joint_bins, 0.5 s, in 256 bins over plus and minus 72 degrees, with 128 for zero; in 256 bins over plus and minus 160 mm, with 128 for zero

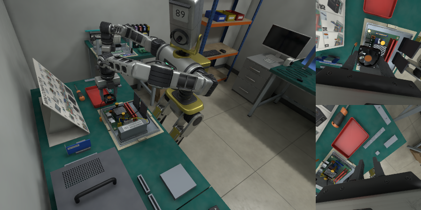R joints 89 77 -67 120 -79 109 75, 340 -330 220, 0 0 -100, -50 -86 1, 27. L joints 112 2 -108 78 115 -79 -20, 443 -47 177, 0 0 -100, -100 0 0, 59. Torso joints 373. Base. Camera 677 675 777, -47 -60 -64, -84 52 13

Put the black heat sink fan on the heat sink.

128 128 128 128 128 128 128 62 123 129 125 132 123 133 131 113 128 128 128 128
